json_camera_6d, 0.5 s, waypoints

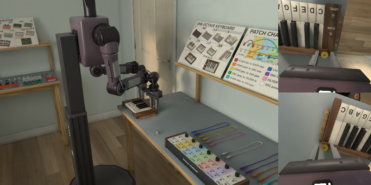R 106 94 1771, 4 93 37, -72 -23 66, 37. L 16 26 1950, 4 93 37, -44 -32 84, 37. Base. Camera 804, -4 -93 -37
{"right": {"position": [0.106, 0.094, 1.771], "rotation": [-0.694, 0.291, -0.658, -0.719, -0.229, 0.656], "gripper": 0.037}, "left": {"position": [0.016, 0.026, 1.950], "rotation": [-0.897, 0.196, -0.395, -0.440, -0.316, 0.841], "gripper": 0.037}, "base": [0.000, 0.000, 0.000]}

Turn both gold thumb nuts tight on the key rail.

{"right": {"position": [0.107, 0.094, 1.772], "rotation": [-0.285, 0.361, -0.888, -0.958, -0.071, 0.279], "gripper": 0.037}, "left": {"position": [0.016, 0.026, 1.951], "rotation": [-0.594, 0.317, -0.740, -0.804, -0.190, 0.564], "gripper": 0.037}, "base": [0.000, 0.000, 0.000]}
